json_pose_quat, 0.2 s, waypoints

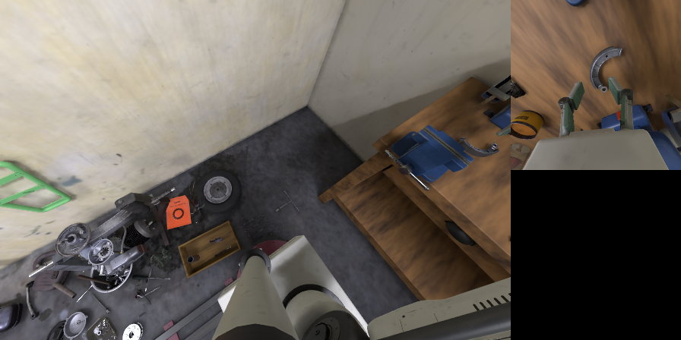R 858 59 964, 0 -1 -100, 37 93 -1, 50. Base. Camera 12 249 1423, 22 33 -92, 84 -54 0
{"arm": {"position": [0.858, 0.059, 0.964], "rotation": [0.001, -0.191, -0.982, 0.004], "gripper": 0.050}, "base": [0.000, 0.000, 0.000]}

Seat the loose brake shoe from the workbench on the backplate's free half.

{"arm": {"position": [0.866, 0.051, 0.920], "rotation": [0.004, -0.188, -0.982, 0.002]}}
